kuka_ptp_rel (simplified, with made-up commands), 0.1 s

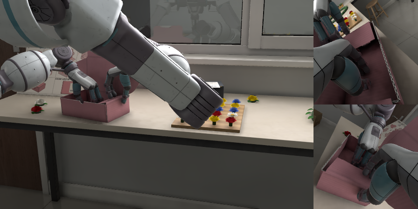R joints 69 31 -43 92 77 -64 -37, 757 -38 830, 7 18 -98, 30 93 20, 42, tips 21 21 154, 30 85 153, 6 83 150. L joints 66 23 -32 80 73 -87 -63, 750 96 772, 1 -4 -100, 3 100 -4, 17, tips 20 -42 151, 30 -78 154, 6 -80 154. Torso joints 433. Base. Camera -550 -611 1199, 92 28 -28, 29 -96 -2

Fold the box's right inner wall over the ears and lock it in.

R: PTP_REL {A1 -2.07, A2 0.86, A3 2.03, A4 0.65, A5 2.66, A6 2.07, A7 -2.80}
R: GRIP(46.3)
R: SET_thumb({thumb_x -0.1, thumb_y -3.1, thumb_z 0.6})
R: SET_index({index_x -0.1, index_y 3.8, index_z 0.3})
R: SET_middle({middle_x -0.1, middle_y 2.0, middle_z 0.2})
L: PTP_REL {A1 -0.05, A2 0.03, A3 0.00, A4 0.14, A5 -0.01, A6 0.00, A7 0.07}
L: GRIP(23.9)
